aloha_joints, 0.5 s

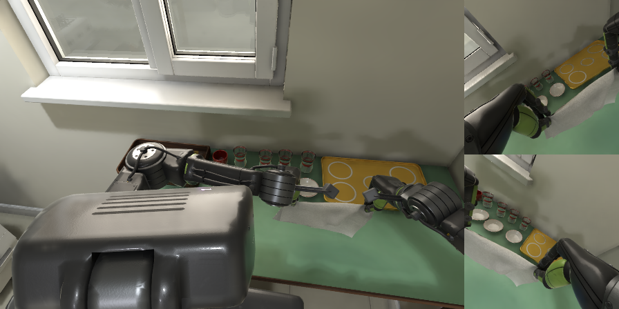R joints 72 88 -71 124 -109 54 -139, 437 -339 181, 7 13 -99, 100 5 8, 0, tips 17 38 124, 17 51 126, 5 47 124, -10 43 56, -22 42 51. L joints 87 -1 -86 101 46 -94 98, 436 -145 183, 7 -13 -99, -100 5 -8, 0, tips 18 -31 124, 25 -45 124, 6 -44 124, -10 -43 56, -22 -42 51. Torso joints 382. Base. Camera -37 -92 819, 68 15 -71, 17 -98 -5
[1.517, -0.021, -1.501, 1.756, 0.794, -1.633, 1.707, 0.00, 0.018, -0.031, 0.124, 0.025, -0.045, 0.124, 0.006, -0.044, 0.124, -0.010, -0.043, 0.056, -0.022, -0.042, 0.051, 1.260, 1.541, -1.232, 2.162, -1.908, 0.940, -2.426, 0.00, 0.017, 0.038, 0.124, 0.017, 0.051, 0.126, 0.005, 0.047, 0.124, -0.010, 0.043, 0.056, -0.022, 0.042, 0.051, 0.382, 0.000, 0.000, 0.000]

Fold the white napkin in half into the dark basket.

[1.533, 0.026, -1.483, 1.777, 0.798, -1.627, 1.676, 0.00, 0.018, -0.056, 0.115, 0.019, -0.035, 0.119, 0.004, -0.035, 0.119, -0.010, -0.043, 0.056, -0.021, -0.042, 0.051, 1.277, 1.485, -1.209, 2.168, -1.945, 0.987, -2.371, 0.00, 0.018, 0.063, 0.113, 0.020, 0.035, 0.119, 0.005, 0.038, 0.118, -0.010, 0.043, 0.056, -0.021, 0.042, 0.051, 0.382, 0.000, 0.000, 0.000]
